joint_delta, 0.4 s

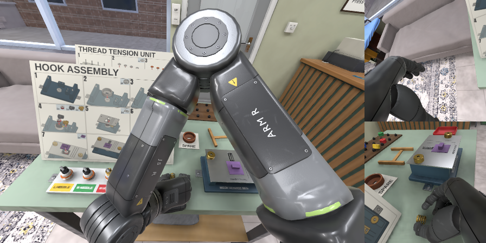R joints 131 -2 -122 131 -72 100 67, 333 -148 16, 62 -29 -73, -42 -91 0, 14, tips 16 26 125, 15 68 125, 6 43 74, -10 40 66, -22 39 59. L joints 132 68 -67 100 92 -109 32, 419 370 312, 0 0 -100, -100 0 0, 96, tips 15 12 123, 21 -106 124, 4 -106 125, -13 -107 122, -28 -104 102. Torso joints 184. Base. Head -29 32. Camera 153 -41 415, 65 -41 -64, -48 -87 8

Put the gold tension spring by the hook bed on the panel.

R475504505495488517509499t498500499i500500499m500500500r500500499l500500500 L498501499501500502500500 T501 B500500500 E500500
